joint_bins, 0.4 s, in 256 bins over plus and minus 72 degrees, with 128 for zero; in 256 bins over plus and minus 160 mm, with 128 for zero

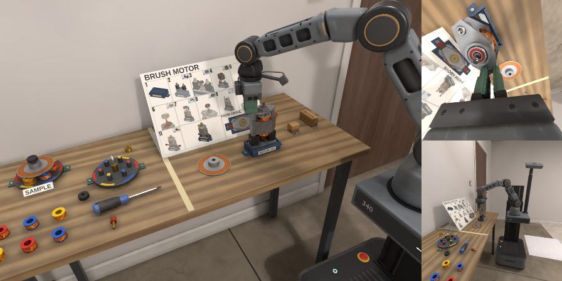R joints 55 29 83 0 69 -36, 350 -415 173, -1 1 -100, 33 95 1, 10. Torso joints 433. Base. Camera 777 345 634, -29 -78 -56, -92 39 -6

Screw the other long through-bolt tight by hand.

129 129 126 128 129 171 67 128 128 128 128
